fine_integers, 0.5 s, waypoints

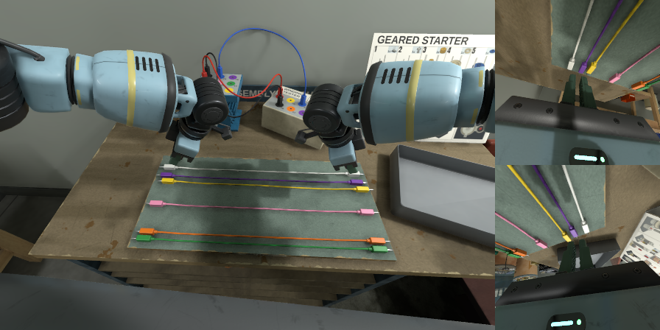R 534 -228 928, 4 -56 -83, 99 -7 9, 9. L 519 231 929, -3 55 -84, -99 -13 -5, 9. Base. Camera 169 7 1349, 63 6 -77, 9 -100 0
53382,-22751,92791,19448,17724,-5046,877,51869,23130,92895,-20162,17479,5505,878,0,0,0

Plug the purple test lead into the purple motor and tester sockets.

52930,-22921,88877,17643,18191,-6598,939,50899,23039,88729,-18652,17658,7004,939,-10,-15,-1
